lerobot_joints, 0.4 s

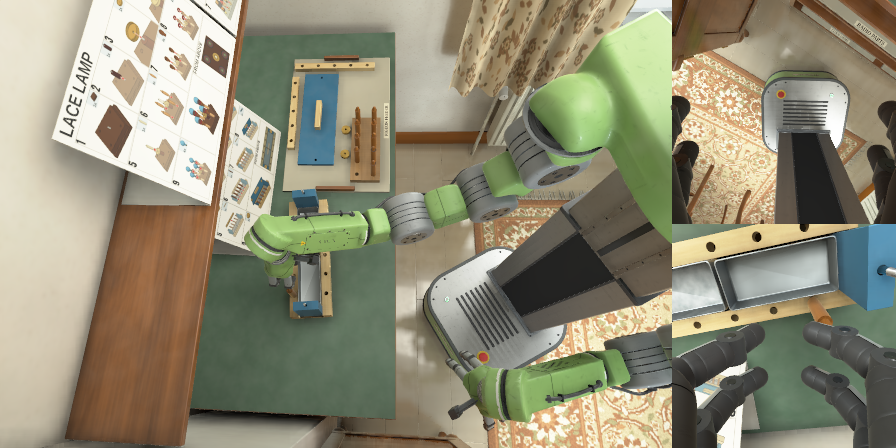R joints 14 25 39 54 120 149 50, 626 -330 169, 5 -1 -100, 57 82 2, 26, tips 18 -20 146, 18 21 146, -18 21 146, -18 -21 146. L joints -16 -56 95 80 105 164 -149, 373 120 177, 0 0 -100, 0 -100 0, 126, tips 18 74 147, 18 -74 147, -18 -74 147, -18 74 147. Torso joints 753. Base. Camera 559 -8 1213, -9 -33 -94, -88 46 -8
{"right_j1.pos": 14.3, "right_j2.pos": 24.8, "right_j3.pos": 38.5, "right_j4.pos": 53.7, "right_j5.pos": 119.6, "right_j6.pos": 148.8, "right_j7.pos": 49.5, "right_grip.pos": 20, "right_thumb_x.pos": 18.3, "right_thumb_y.pos": -20.4, "right_thumb_z.pos": 146.0, "right_index_x.pos": 18.4, "right_index_y.pos": 21.1, "right_index_z.pos": 146.4, "right_middle_x.pos": -18.4, "right_middle_y.pos": 20.5, "right_middle_z.pos": 146.4, "right_ring_x.pos": -18.4, "right_ring_y.pos": -20.7, "right_ring_z.pos": 146.5, "left_j1.pos": -16.1, "left_j2.pos": -55.6, "left_j3.pos": 94.8, "left_j4.pos": 79.9, "left_j5.pos": 105.1, "left_j6.pos": 164.4, "left_j7.pos": -148.7, "left_grip.pos": 100, "left_thumb_x.pos": 18.4, "left_thumb_y.pos": 74.0, "left_thumb_z.pos": 146.6, "left_index_x.pos": 18.4, "left_index_y.pos": -74.1, "left_index_z.pos": 146.5, "left_middle_x.pos": -18.4, "left_middle_y.pos": -74.1, "left_middle_z.pos": 146.5, "left_ring_x.pos": -18.4, "left_ring_y.pos": 74.1, "left_ring_z.pos": 146.5, "t1.pos": 752.9, "forward.pos": 0.0, "left.pos": 0.0, "turn_left.pos": 0.0}

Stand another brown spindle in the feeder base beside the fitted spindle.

{"right_j1.pos": 26.5, "right_j2.pos": 4.2, "right_j3.pos": 61.9, "right_j4.pos": 52.7, "right_j5.pos": 113.3, "right_j6.pos": 156.5, "right_j7.pos": 15.2, "right_grip.pos": 20, "right_thumb_x.pos": 18.3, "right_thumb_y.pos": -20.4, "right_thumb_z.pos": 146.0, "right_index_x.pos": 18.4, "right_index_y.pos": 20.4, "right_index_z.pos": 146.3, "right_middle_x.pos": -18.4, "right_middle_y.pos": 19.8, "right_middle_z.pos": 146.3, "right_ring_x.pos": -18.4, "right_ring_y.pos": -20.0, "right_ring_z.pos": 146.4, "left_j1.pos": -16.1, "left_j2.pos": -55.4, "left_j3.pos": 94.7, "left_j4.pos": 79.8, "left_j5.pos": 105.2, "left_j6.pos": 164.3, "left_j7.pos": -148.7, "left_grip.pos": 100, "left_thumb_x.pos": 18.4, "left_thumb_y.pos": 74.0, "left_thumb_z.pos": 146.6, "left_index_x.pos": 18.4, "left_index_y.pos": -74.1, "left_index_z.pos": 146.5, "left_middle_x.pos": -18.4, "left_middle_y.pos": -74.1, "left_middle_z.pos": 146.5, "left_ring_x.pos": -18.4, "left_ring_y.pos": 74.1, "left_ring_z.pos": 146.5, "t1.pos": 753.0, "forward.pos": -0.1, "left.pos": 0.0, "turn_left.pos": 0.0}
